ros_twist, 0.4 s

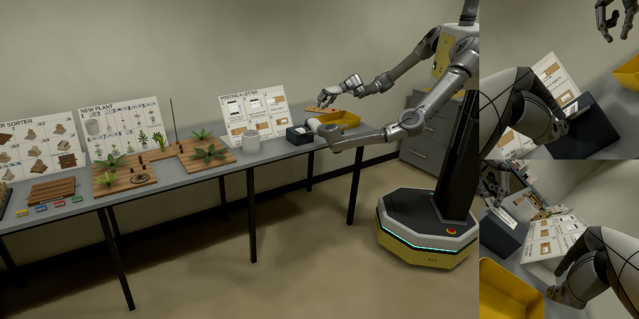R 692 -41 906, 50 0 -87, 77 47 44, 8, tips 16 33 134, 17 67 135, 7 47 80, -11 43 71. L 758 213 844, 41 -53 -74, -45 59 -67, 0, tips 17 -42 133, 18 -59 135, 7 -47 73, -11 -44 65. Base. Camera 711 1820 1530, 23 -85 -47, -97 -24 -5

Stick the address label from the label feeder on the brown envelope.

right_twist: {linear: {x: -0.001, y: 0.000, z: 0.001}, angular: {x: 0.00, y: 0.00, z: 0.00}}
right_gripper: {position: 0.008}
right_thumb: {thumb_x: 0.000, thumb_y: 0.000, thumb_z: 0.000}
right_index: {index_x: 0.000, index_y: 0.000, index_z: 0.000}
right_middle: {middle_x: 0.000, middle_y: 0.000, middle_z: 0.000}
right_ring: {ring_x: 0.000, ring_y: 0.000, ring_z: 0.000}
left_twist: {linear: {x: -0.012, y: 0.013, z: 0.135}, angular: {x: 0.00, y: 0.00, z: 0.00}}
left_gripper: {position: 0.000}
left_thumb: {thumb_x: -0.001, thumb_y: -0.003, thumb_z: 0.000}
left_index: {index_x: 0.000, index_y: -0.002, index_z: 0.002}
left_middle: {middle_x: 0.000, middle_y: 0.000, middle_z: 0.000}
left_ring: {ring_x: 0.000, ring_y: -0.002, ring_z: -0.002}
cmd_vel: {linear: {x: 0.000, y: 0.000}, angular: {z: 0.000}}
